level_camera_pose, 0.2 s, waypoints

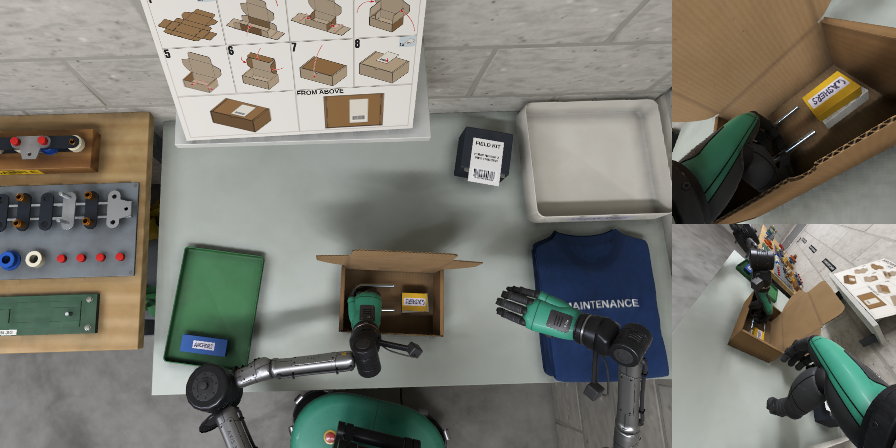R 384 1043 19, -16 97 20, -93 -21 30, 60, tips 15 9 124, 21 84 125, 4 85 125, -13 85 122, -28 87 109. L 82 1209 34, 0 100 -1, -6 -1 -100, 0, tips 18 -36 106, 19 -54 107, 6 -45 63, -10 -43 56, -22 -42 50. Base. Camera 1211, 0 98 20, 100 0 0
R596761255484597520407479530060t500500500i500500500m500500500r500500500l500500500 L521802258500600499494499400000t500500500i500500500m500500500r500500500l500500500 B500500500

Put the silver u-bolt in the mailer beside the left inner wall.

L521803258500600500494500400000t500500499i500499500l501501501
